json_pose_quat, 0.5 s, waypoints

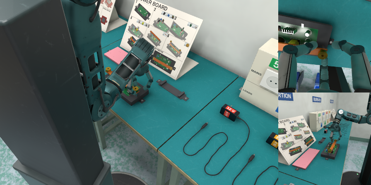R 355 -1 68, -1 -5 -100, -65 -76 5, 42, tips 0 -29 152, 25 14 152, -27 16 153. Base. Camera -292 -311 754, 64 30 -71, 41 -91 -2
{"arm": {"position": [0.355, -0.001, 0.068], "rotation": [0.026, 0.938, -0.344, 0.005], "gripper": 0.042, "thumb": [0.000, -0.029, 0.152], "index": [0.025, 0.014, 0.152], "middle": [-0.027, 0.016, 0.153]}, "base": [0.000, 0.000, 0.000]}

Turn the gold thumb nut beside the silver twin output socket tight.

{"arm": {"position": [0.359, -0.001, 0.069], "rotation": [0.027, 0.938, -0.345, 0.008], "gripper": 0.027, "index": [0.024, 0.014, 0.152], "middle": [-0.016, 0.010, 0.149]}}
